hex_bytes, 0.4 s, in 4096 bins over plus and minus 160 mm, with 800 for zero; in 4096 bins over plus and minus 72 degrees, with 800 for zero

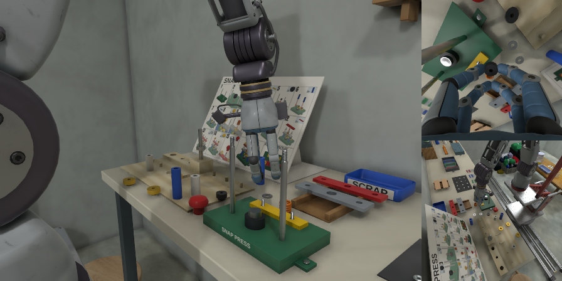R 106 198 569, 13 99 -2, 17 0 99, 18, tips 19 -18 146, 18 16 146, -18 4 146, -18 -6 146. Camera 1104, -1 22 97, 100 2 0

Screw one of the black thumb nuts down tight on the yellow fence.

7A96CF8B8800800800F9F800800800800800800800800800800800800
